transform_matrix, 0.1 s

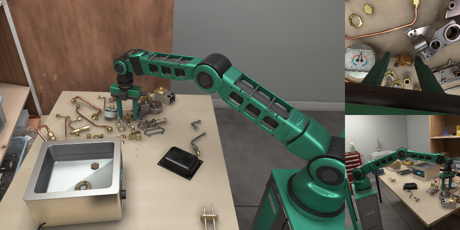R 941 -518 15, 0 0 -100, -98 21 0, 60. Camera 774 501 830, -3 -79 -62, -100 1 4
matrix: -0.209 -0.978 -0.003 0.941 -0.978 0.209 0.002 -0.518 -0.001 0.003 -1.000 0.015; gripper: 0.060

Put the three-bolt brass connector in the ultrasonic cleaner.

matrix: -0.209 -0.978 -0.002 0.941 -0.978 0.209 0.001 -0.518 -0.001 0.003 -1.000 0.015; gripper: 0.020
